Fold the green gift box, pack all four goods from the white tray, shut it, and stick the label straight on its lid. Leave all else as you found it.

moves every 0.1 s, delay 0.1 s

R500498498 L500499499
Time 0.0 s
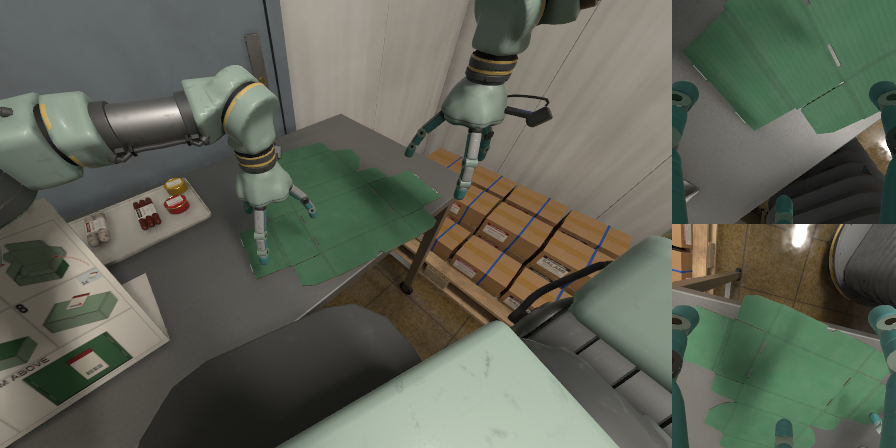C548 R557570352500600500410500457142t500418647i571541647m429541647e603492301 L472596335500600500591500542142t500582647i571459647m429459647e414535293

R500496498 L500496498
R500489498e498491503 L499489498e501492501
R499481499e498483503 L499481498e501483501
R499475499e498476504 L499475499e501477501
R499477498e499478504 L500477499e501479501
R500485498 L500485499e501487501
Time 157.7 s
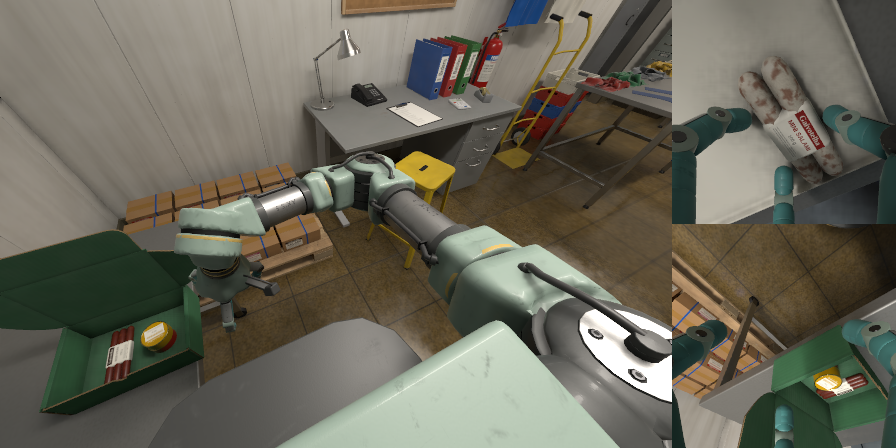C547 R447623309477597508432490428103t500441646i552531647m449530647e519573343 L347658133500600500538500407058t500540647i530482647m469482647e406560136

L501503500t500498500i490506500m511506500
Lt500502500i489508500m499500500
Lt500496499i498503499m502503499
Lt500490498i498503497m504505497
Lt500487497i493506495m511507495
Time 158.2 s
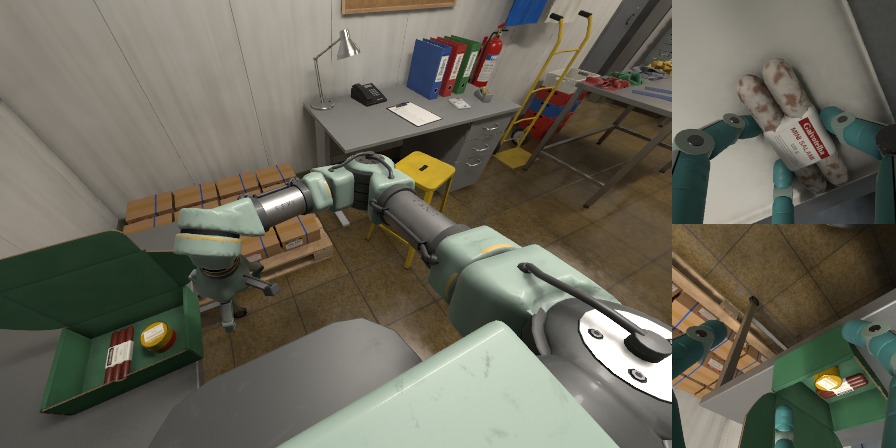C547 R447623309477597508432490428103t500441646i552531647m449530647e519573343 L347659132500600500538500407050t500540647i524484647m475484647e405561136

Lt500487497i490508495m511508495
Lm509508496
Li492508497m506507498
Li494508497
hold
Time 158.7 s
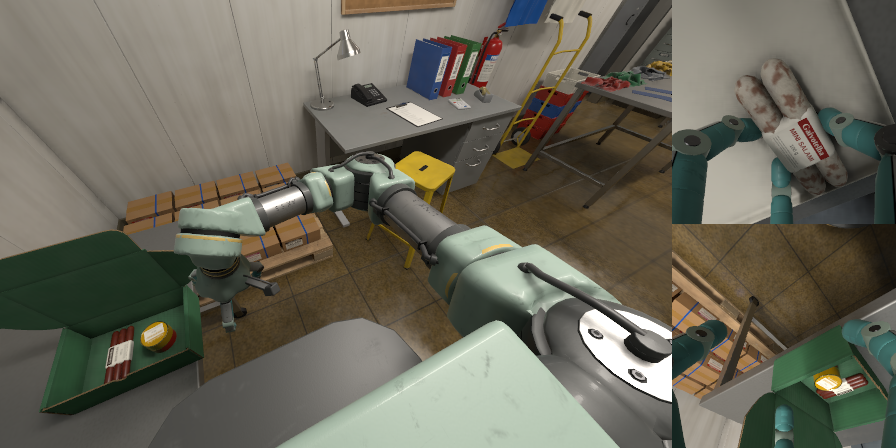C547 R447623309477597508432490428103t500441646i552531647m449530647e519573343 L347659133500600500538500407046t500539647i521484646m478484646e405561136

L502490499
L502475499e505487496
L502453500i495509497m506508497e508471493
L502431502e513456493
L502424516500505501500e512449495
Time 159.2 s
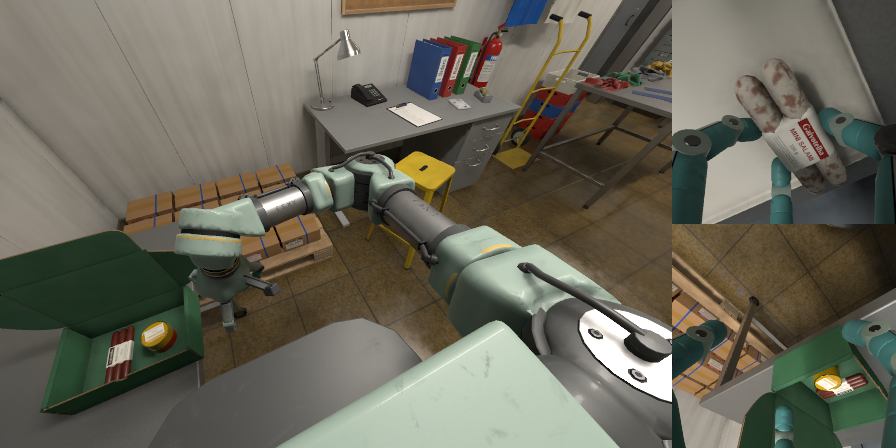C547 R448623309477597508432490428103t500441646i552531647m449530647e519574343 L347649133500600500538500407046t500539647i521484646m478484646e408554134

L503433540500513501500i493507497m508507497e507452500
L504453564501522501500e501464504
L506474581501527501500e490478509
L506489589501530502500
L507496593501531502500
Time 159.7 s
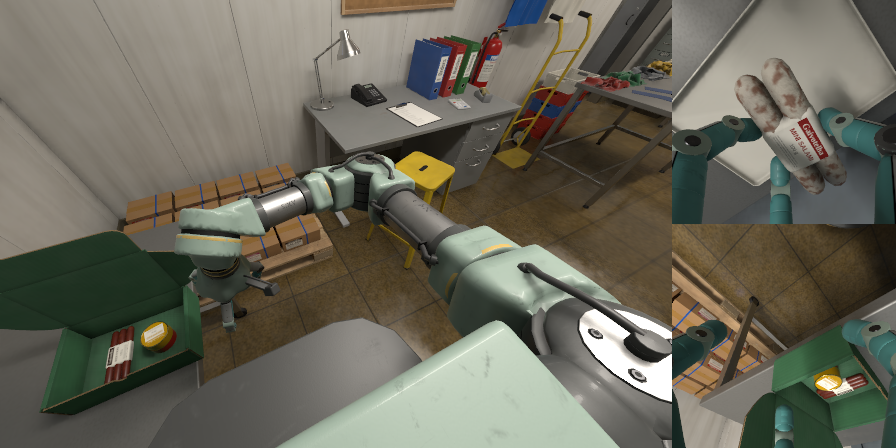C547 R447623309477597508432490428103t500441646i552531647m449530647e519574343 L347631155499600501513501401045t500539647i521484645m480484646e408539135

L507498593501531502500
L508498594501531502500e464503525
L508498594501531502500e460509529
L508498594501531502500
L507498593502531502500
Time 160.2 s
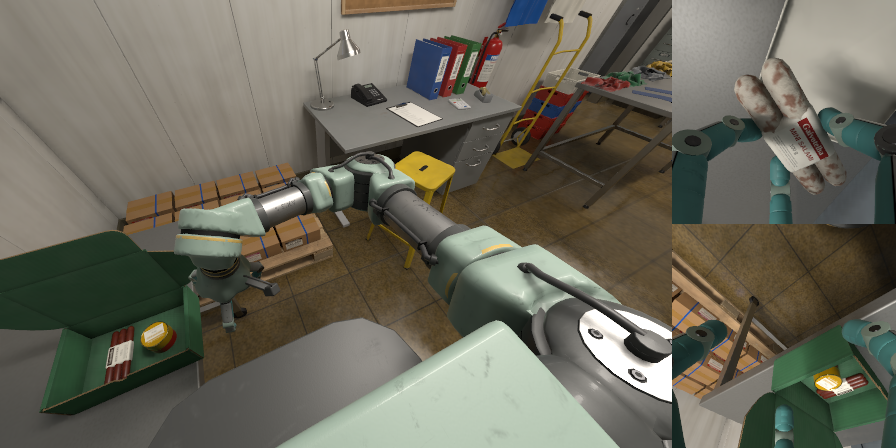C547 R447623309477597508432490428103t500441646i552531647m449530647e519574343 L349631192497600502470501404045t500539647i521484645m480484646e395540145

L507499593502531501500i494507497m505508497
L507499593501531501500
L507498593501531502500
L507498594501532502500
L507498594502531502500
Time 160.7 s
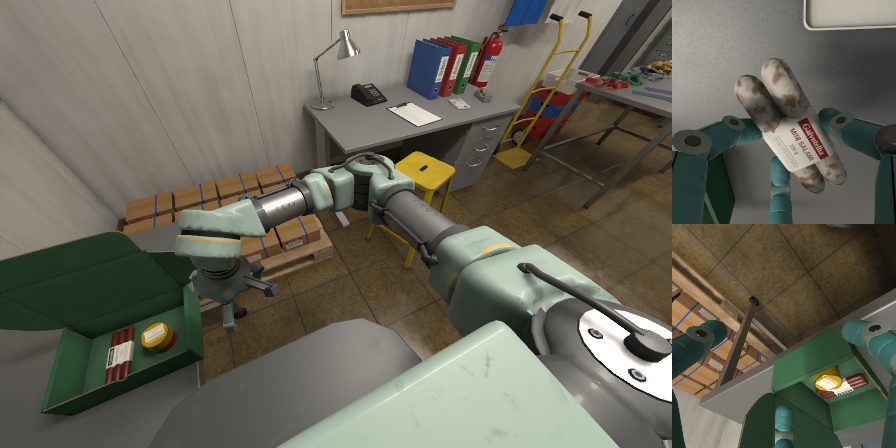C548 R448623309477597508432490428103t500441646i552531647m449530647e519574343 L351631229496600505433501425045t500539647i521484645m480484646e377547164

L510498593502530502500
L516499592501528502500
L528500586501524502500
L544501578501517501500
L556504570501510501500e488525568
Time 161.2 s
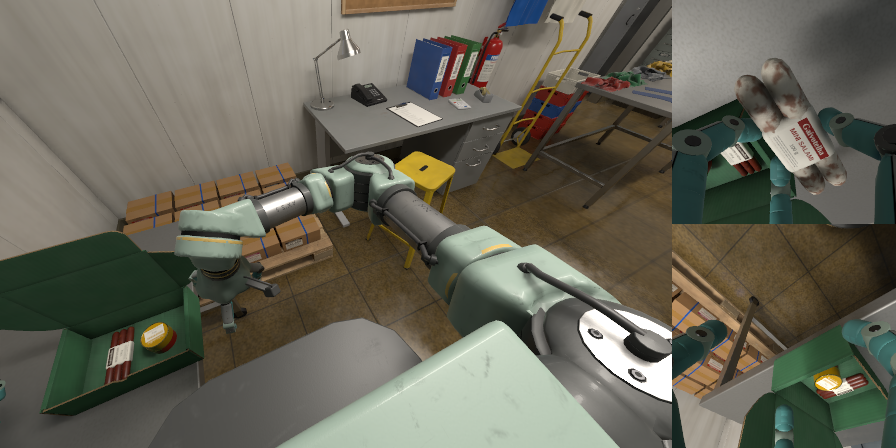C548 R448623308477597508432490428103t500441646i552531647m449530647e519574343 L358631264497600507411500454045t500539647i521484645m480484646e365560190

L561507565e492522569
L555515560
L543526553499500500500
L529538540
L516550523497500499500
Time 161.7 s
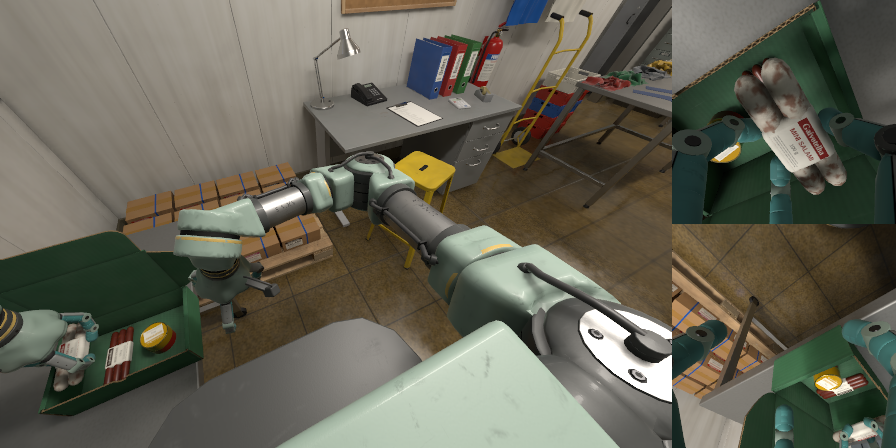C548 R447623308477597508432490428103t500441646i552531647m449530647e518573342 L377638288497600507409500458045t500539647i521484645m480484646e363569215

L507550510498500499500
L503544502
L502530499
L502516499500500500500i495508497m505509497
L502505499
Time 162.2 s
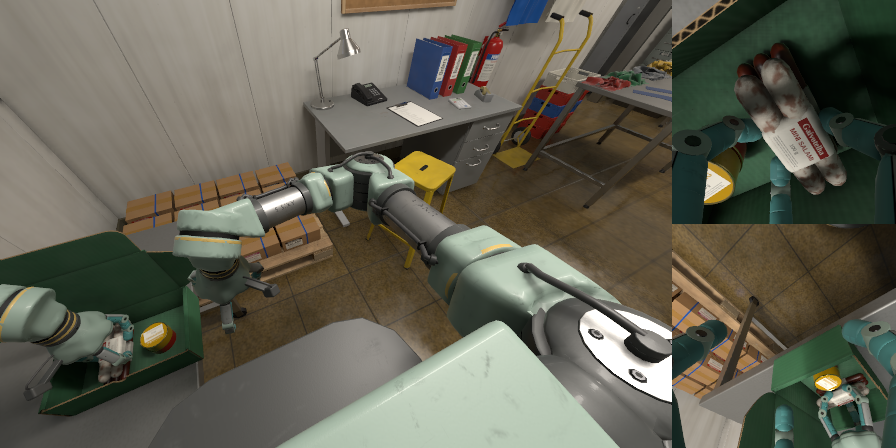C548 R447623308477597508432490428103t500441646i552531647m449530647e519573342 L379655290498600505409500458045t500539647i521484645m480484646e366578220

hold
Li494507498m506507497
hold
Lt500491498i496505498m505506497
Lt500497499i499502499m501502499
Lt500501500i501500500m499500500
Lt500502500i502499500m498499500
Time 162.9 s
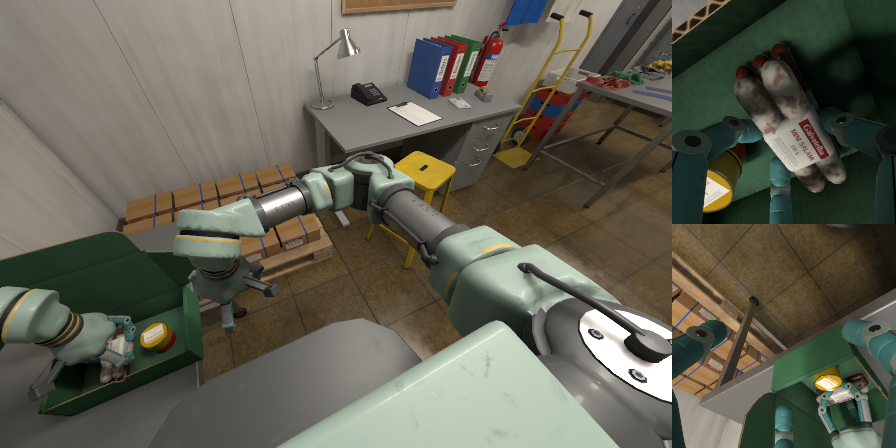C548 R447623308477597508432490428103t500441646i552531647m449530647e519573342 L379655290498600505409500458046t500541647i521484645m479484646e366578221

Lt500503500i503499500m497499500
Lt500504500i504498500m496498500
Lt500511500i517493501m483492501
Lt500518500i524489501m476489501
Lt500517500i524489501m476489501
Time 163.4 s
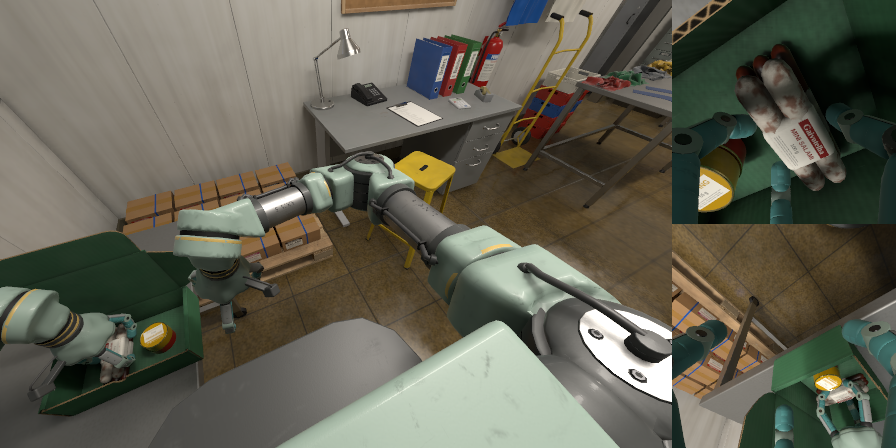C548 R447623308477597508432490428103t500441646i552531647m449530647e519573342 L379655290498600505409500458085t500557647i540475647m460475647e366578220

Lt500509500
Lt500500499i508497500
Lt500497500
Lt500498500
Lm499500500
L501497500
L501486500
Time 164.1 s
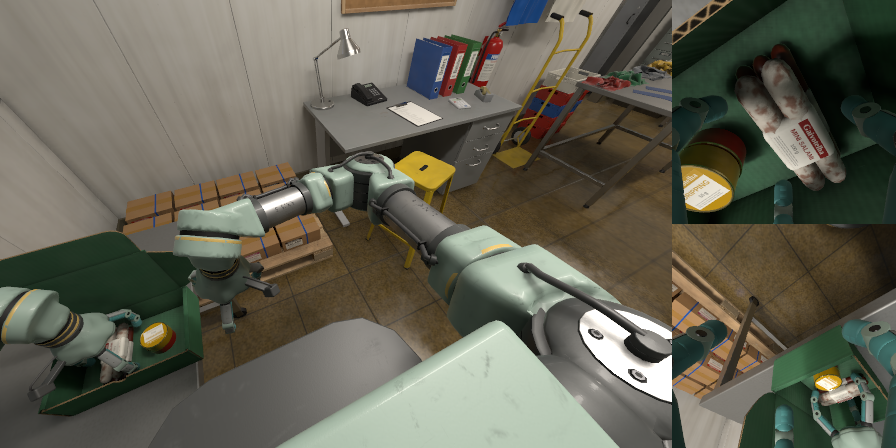C548 R447623308477597508432490428103t500441646i552531647m449530647e519573342 L379655290498600505409500458103t500560647i551471647m449470647e366578220

R500500500500501500500 L501471499
R494507505496506500500 L499451497502500501500
R487516510492512499500 L494439491503500501500
R480523514488517498500 L479443474
R477526515486519498500 L463456457502500501500
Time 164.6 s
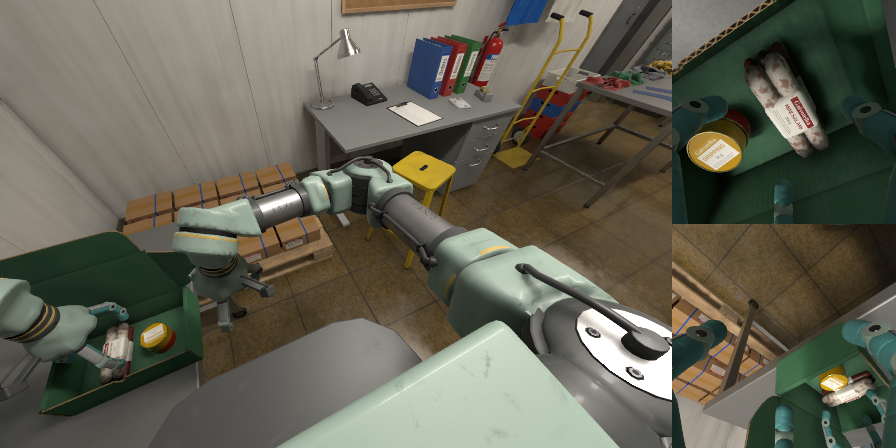C548 R444627310479598504425486435103t500441646i552530647m449530647e518578341 L376639288497600508409500458103t500560647i551471647m449470647e363570215

R477528515486519498500 L446473446
R477531513487518499500 L435484445500500500500
R480533509490514499500 L428495452500500497500
R483534505493510499500 L427505463500500493500
R486533500 L442522485501501486500
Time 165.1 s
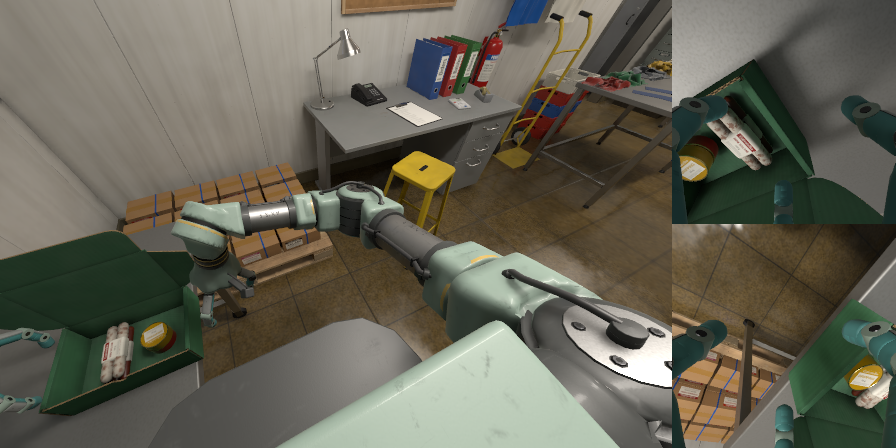C548 R435639315481598492412480456103t500441646i552530647m449530647e515588336 L352633269499600508410503458103t500560647i551471647m449470647e364562196

R488531498 L461538506501501480500
R488527495 L487546520501501482500
R487521494 L507546524e500525540
R486513492 L518532519
R486505491 L521517513
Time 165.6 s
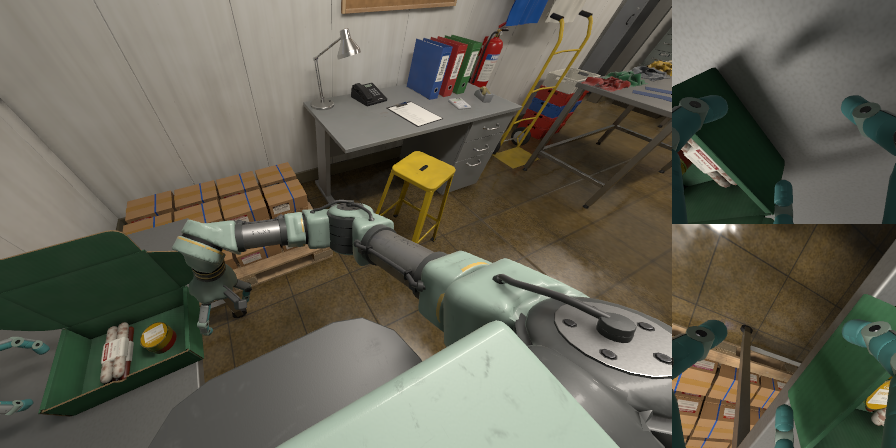C548 R430650313482598491411479458103t500441646i552530647m449530647e511594330 L346649273519598509412521458103t500560647i551471647m449470647e364570207

R486501491 L519505508
R486499491 L518500507
R489499494 L513499505
Li500498500
R496493498 L507494503m499497499
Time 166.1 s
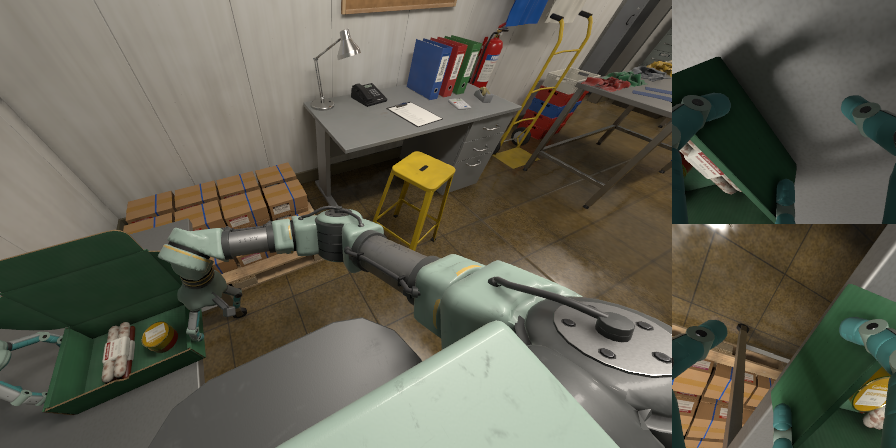C548 R425651311481598491411479458101t500441646i553526647m449526647e506594328 L350650276518598509411521458101t500560647i552475647m449474647e364571208

R498486498 L507486503
R503472501i499505500m499505499 L511473506i501493499m499494499
R510459504m499507499 L517460509
R523456513i500507500m498507499 L530456517i502491499m499492499
R536460521i500508499m498508499 L543460525m499492499
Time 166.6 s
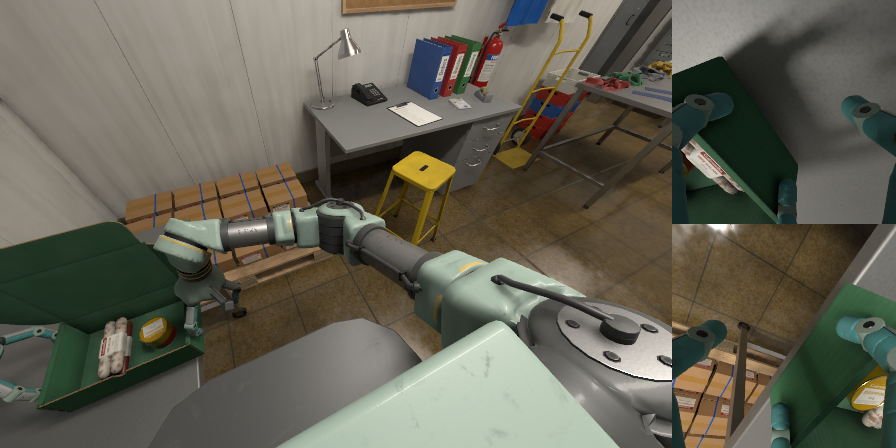C548 R428642313482598491411480459100t500440646i552525647m449525647e508589331 L353641278518598509412521458100t500560647i551475647m449475647e364567206

R546467528i500509499m498509499 L554467532i502490499m499491499
R551472531m498510499 L559472536i503489499m499490499
R553474532i501511499m499510499 L560475537i503488499m499489499
R553475532m499511499 L561475537i503487498
R553475532i501512499m499512499 L561476537i502487498m498489499
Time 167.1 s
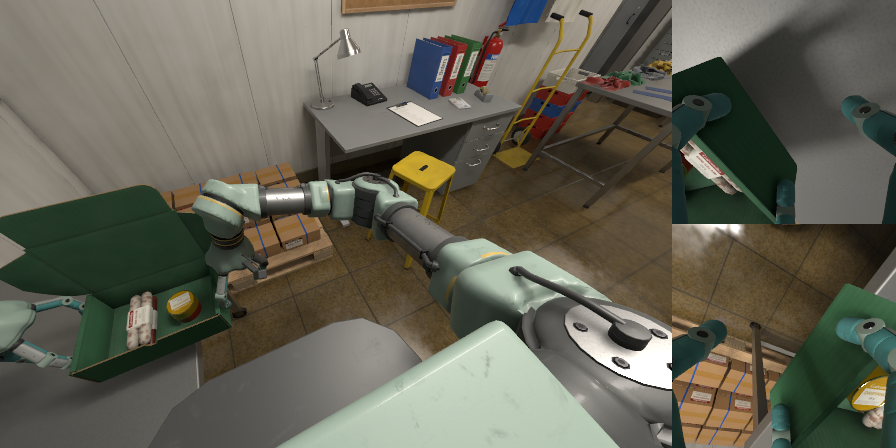C548 R447632325481598491411479459101t500440646i552525647m448527647e527583342 L372631290518598509412520458102t500560647i552473647m449472646e363567214

R552475532i501513499 L562475537i502487498
R552475532i501514499m499512499 L563475537m498490499
R552475532i501514499m499512499 L563475537i502487498m498490499
R552474532i500514499m499512499 L563475537i502486498e511495556
R552475531i500514499 L563476537m498489499e513494556
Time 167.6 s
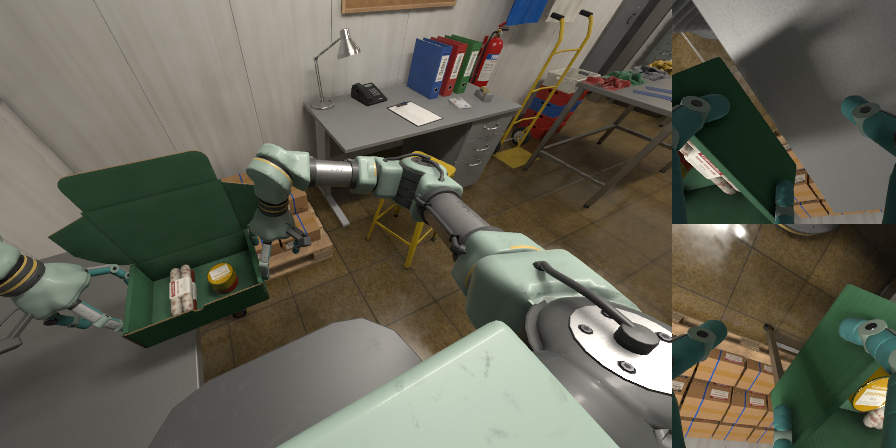C548 R470622341481598491411479459102t500441646i552528647m448529647e549577347 L395622306519598509412521458102t500560647i551472647m448471647e365567230

R552475531i500514498 L563476537i502485498e517493560
R551475530i500514498m500512498 L562476536i503485498e520496559
R538480523i500515498 L550480528
L533486518i503485498
R506493502 L518492508i503484498m498489499
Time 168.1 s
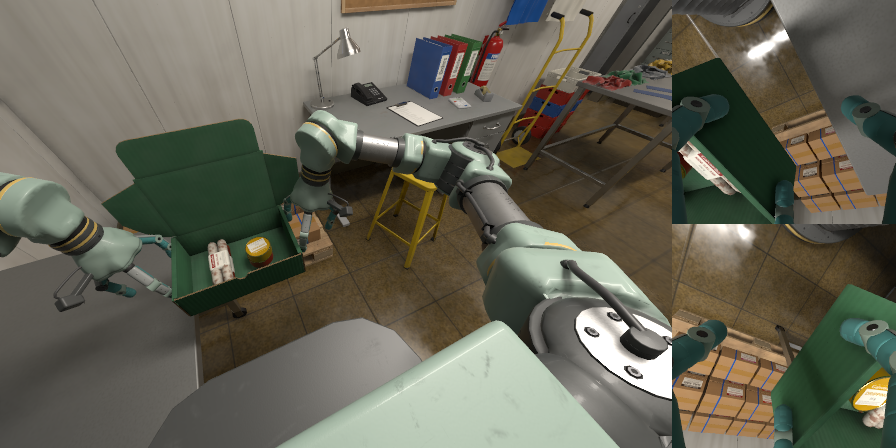C548 R486616351481598491411479459103t500441646i552529647m448529647e566570347 L411616316519598509412521458103t500560647i551472647m448471647e369565247

hold
Ri500515498
Rm500512498
Ri500516498 Li502484497m498489498
Rm500513499 Li502483497m498488498
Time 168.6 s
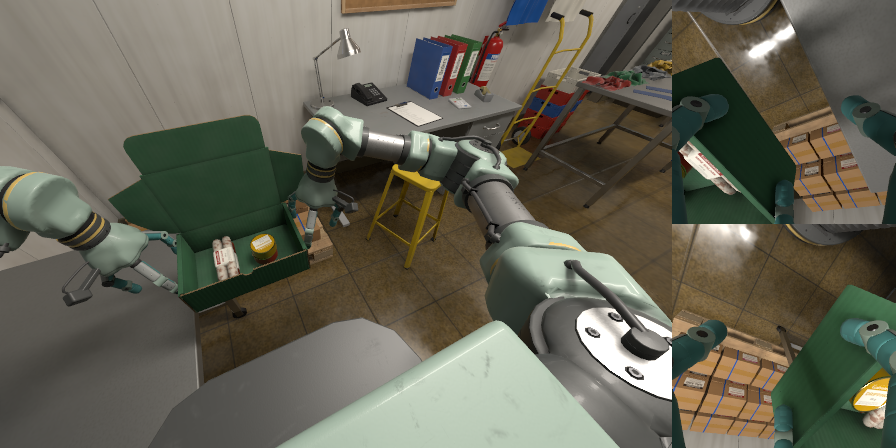C548 R487616352481598491411479459103t500441646i552529647m448529646e567570347 L412615316519598509412521458103t500560647i552472647m448471647e370565248

Ri499516498
B500500501
Li503483497 B501499503
B502498505
Li503482497 B503497507
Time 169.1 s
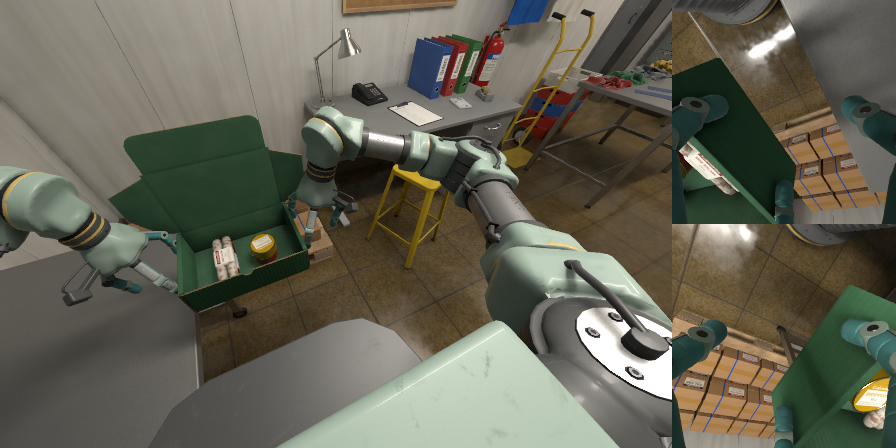C548 R487616352481598491411479459103t500441646i552529647m448530647e567570348 L412615317519598509412521458103t500560647i552471647m448471647e370565248

B503496509
Ri499516498 B504495511
B505494513
B506494515
Li503482497m499488498 B506494516
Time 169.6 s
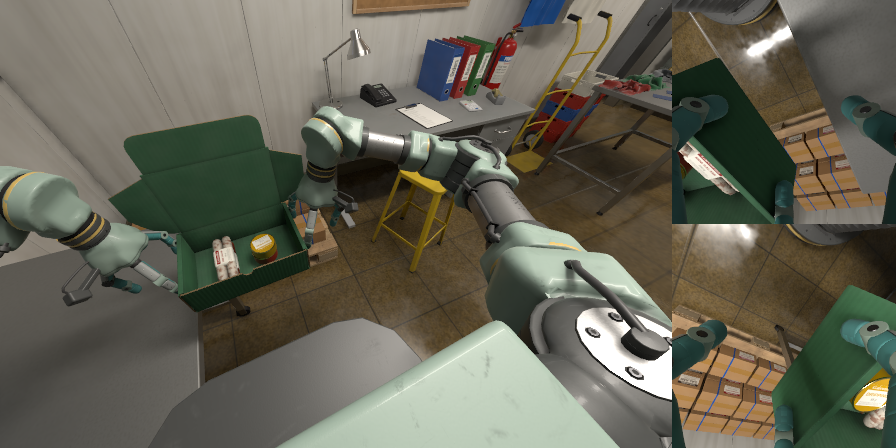C548 R487616352481598491411479459103t500441646i552529647m448530647e567570347 L412615316519598509412521458103t500560647i551471647m448471647e370565248

B506493517
Ri499517498 B506493517
Li503481497 B507492518
B507492518
Lm499488498 B507492519
